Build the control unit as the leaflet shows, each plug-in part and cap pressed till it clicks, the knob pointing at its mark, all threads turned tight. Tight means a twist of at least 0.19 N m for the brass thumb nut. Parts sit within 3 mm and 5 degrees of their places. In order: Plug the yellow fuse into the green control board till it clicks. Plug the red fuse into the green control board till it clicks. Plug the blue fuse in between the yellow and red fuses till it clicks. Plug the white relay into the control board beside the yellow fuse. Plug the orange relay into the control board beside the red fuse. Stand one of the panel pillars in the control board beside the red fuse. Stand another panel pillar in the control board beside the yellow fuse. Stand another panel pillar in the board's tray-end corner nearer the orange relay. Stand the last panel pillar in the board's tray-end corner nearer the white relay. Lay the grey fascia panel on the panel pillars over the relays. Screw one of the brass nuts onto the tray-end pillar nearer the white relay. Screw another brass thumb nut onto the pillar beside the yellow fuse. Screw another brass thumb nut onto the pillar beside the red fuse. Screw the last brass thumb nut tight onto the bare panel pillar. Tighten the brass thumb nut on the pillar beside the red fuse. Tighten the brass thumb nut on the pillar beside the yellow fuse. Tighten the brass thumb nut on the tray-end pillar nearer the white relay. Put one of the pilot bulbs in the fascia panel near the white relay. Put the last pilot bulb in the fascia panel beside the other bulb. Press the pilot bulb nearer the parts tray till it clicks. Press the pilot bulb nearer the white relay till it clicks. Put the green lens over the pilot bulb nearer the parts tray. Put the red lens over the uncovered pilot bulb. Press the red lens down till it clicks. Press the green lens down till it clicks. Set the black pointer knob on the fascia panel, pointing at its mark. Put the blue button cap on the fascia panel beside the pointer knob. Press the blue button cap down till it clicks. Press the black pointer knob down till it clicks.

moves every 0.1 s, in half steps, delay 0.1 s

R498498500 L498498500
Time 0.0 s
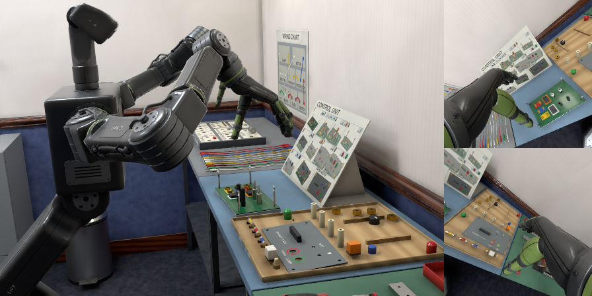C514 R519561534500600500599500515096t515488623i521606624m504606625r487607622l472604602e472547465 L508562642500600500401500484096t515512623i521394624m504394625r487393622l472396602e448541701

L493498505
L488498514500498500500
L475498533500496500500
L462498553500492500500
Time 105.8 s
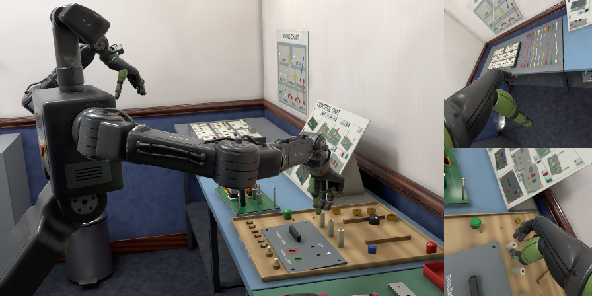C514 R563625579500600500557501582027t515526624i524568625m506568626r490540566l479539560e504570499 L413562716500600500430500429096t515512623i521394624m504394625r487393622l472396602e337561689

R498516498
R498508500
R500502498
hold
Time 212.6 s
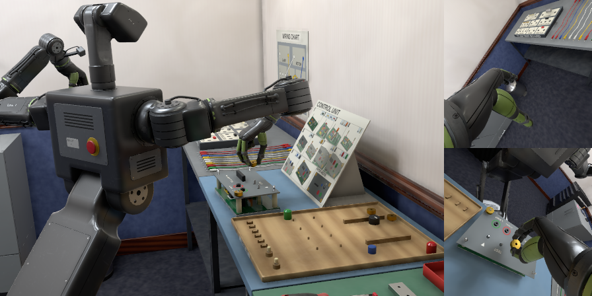C514 R517607639500600502404500472017t515531624i523562625m506564625r490543556l478542551e543549573 L367562712500600500469500405096t515512623i521394624m504394625r487393622l472396602e311561654

R430498558502462500500t501516495
R430498558502462498500
R432496561502462498500
R432500559502464500500e432504587
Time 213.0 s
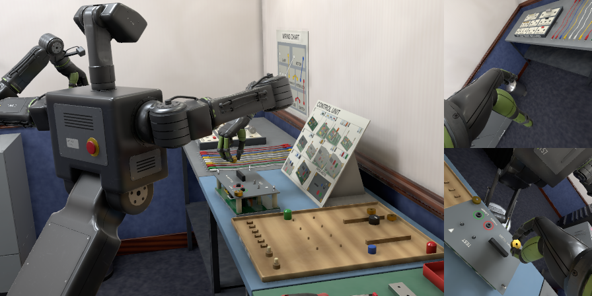C514 R502607653500600502416501446017t515531624i523561625m506564625r490543556l478542551e534549593 L367562712500600500469500405096t515512623i521394624m504394625r487393622l472396602e311561654

R442516548502468500500e437510571
R456530534502476500500e447518557
R477534517502486500500
R493528505
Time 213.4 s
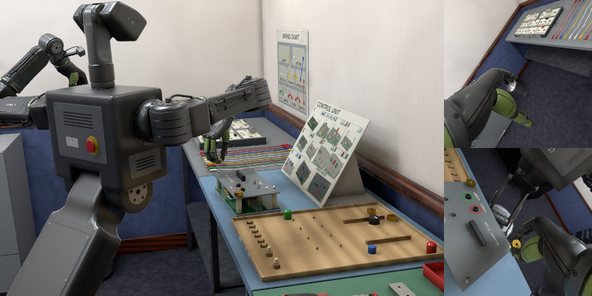C514 R491612663499600503429501429017t515531624i523561625m506564625r490543556l478542551e521552609 L366562712500600499469500405096t515512623i521394624m504394625r487393622l472396602e311560654

R502516498
hold
hold
R498496498
hold
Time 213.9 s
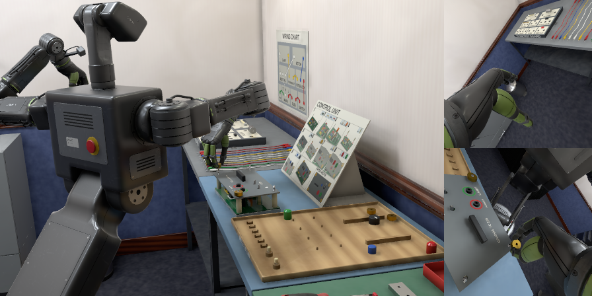C514 R491615663499600503430502429017t515531624i523561625m506564625r490543556l478542551e519555610 L367562712500600500469500405096t515512623i521394624m504394625r487393622l472396602e311560654

hold
R501498496
R501496494
hold
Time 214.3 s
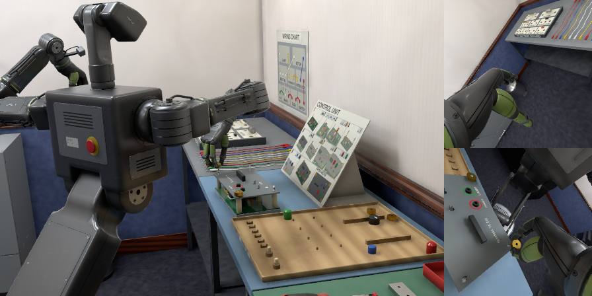C514 R490615663499600503430502429017t515531624i523561625m506564625r490543556l478542551e519554610 L367562712500600500469500405096t515512623i521394624m504394625r487393622l472396602e311560654

hold
hold
R503498496496500499500t500515495
R505500497492500499500
R503502496
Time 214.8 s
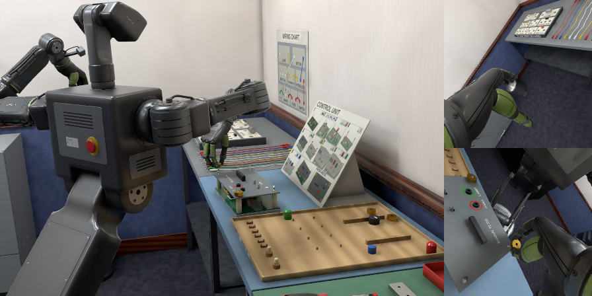C514 R491615662499600502430501429017t515531624i523561625m506564625r490543556l478542551e519554610 L367562712500600500469500405096t515512623i521394624m504394625r487393622l472396602e311560654

R501506496
R503510496
R503512496
R500512498
